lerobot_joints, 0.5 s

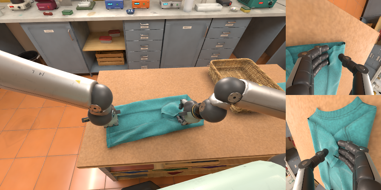R joints 38 69 -47 144 -85 -45 -27, 427 -286 44, 53 -1 -85, -85 1 -53, 26, tips 0 -22 145, 23 21 147, 0 21 146, -23 21 147. L joints 107 12 -122 122 -66 -31 17, 499 53 37, 52 -1 -85, 85 -1 52, 26, tips 0 22 145, 23 -21 147, 0 -21 147, -23 -21 146. Torso joints 665. Base. Camera 129 -20 588, 63 -15 -76, -23 -97 0
{"right_j1.pos": 37.7, "right_j2.pos": 69.5, "right_j3.pos": -46.6, "right_j4.pos": 144.1, "right_j5.pos": -84.5, "right_j6.pos": -44.6, "right_j7.pos": -27.5, "right_grip.pos": 20, "right_thumb_x.pos": 0.0, "right_thumb_y.pos": -22.2, "right_thumb_z.pos": 144.8, "right_index_x.pos": 23.0, "right_index_y.pos": 20.6, "right_index_z.pos": 146.7, "right_middle_x.pos": 0.0, "right_middle_y.pos": 21.3, "right_middle_z.pos": 146.3, "right_ring_x.pos": -23.0, "right_ring_y.pos": 21.0, "right_ring_z.pos": 146.9, "left_j1.pos": 107.0, "left_j2.pos": 11.8, "left_j3.pos": -122.2, "left_j4.pos": 122.4, "left_j5.pos": -66.0, "left_j6.pos": -30.8, "left_j7.pos": 17.3, "left_grip.pos": 21, "left_thumb_x.pos": 0.0, "left_thumb_y.pos": 22.4, "left_thumb_z.pos": 144.9, "left_index_x.pos": 23.0, "left_index_y.pos": -20.8, "left_index_z.pos": 146.5, "left_middle_x.pos": 0.0, "left_middle_y.pos": -21.5, "left_middle_z.pos": 146.6, "left_ring_x.pos": -23.0, "left_ring_y.pos": -20.8, "left_ring_z.pos": 146.4, "t1.pos": 665.4, "forward.pos": 0.0, "left.pos": 0.0, "turn_left.pos": 0.0}

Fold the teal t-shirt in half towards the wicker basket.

{"right_j1.pos": 54.0, "right_j2.pos": 70.5, "right_j3.pos": -62.2, "right_j4.pos": 144.0, "right_j5.pos": -84.3, "right_j6.pos": -38.8, "right_j7.pos": -23.4, "right_grip.pos": 21, "right_thumb_x.pos": 0.0, "right_thumb_y.pos": -23.2, "right_thumb_z.pos": 145.5, "right_index_x.pos": 23.0, "right_index_y.pos": 21.2, "right_index_z.pos": 147.1, "right_middle_x.pos": 0.0, "right_middle_y.pos": 21.6, "right_middle_z.pos": 146.7, "right_ring_x.pos": -23.0, "right_ring_y.pos": 20.7, "right_ring_z.pos": 147.2, "left_j1.pos": 107.6, "left_j2.pos": 13.0, "left_j3.pos": -120.9, "left_j4.pos": 121.9, "left_j5.pos": -65.6, "left_j6.pos": -26.0, "left_j7.pos": 15.1, "left_grip.pos": 21, "left_thumb_x.pos": 0.0, "left_thumb_y.pos": 22.2, "left_thumb_z.pos": 144.9, "left_index_x.pos": 23.0, "left_index_y.pos": -20.9, "left_index_z.pos": 146.5, "left_middle_x.pos": 0.0, "left_middle_y.pos": -21.4, "left_middle_z.pos": 146.7, "left_ring_x.pos": -23.0, "left_ring_y.pos": -20.5, "left_ring_z.pos": 146.4, "t1.pos": 664.9, "forward.pos": 0.1, "left.pos": 0.0, "turn_left.pos": 0.0}
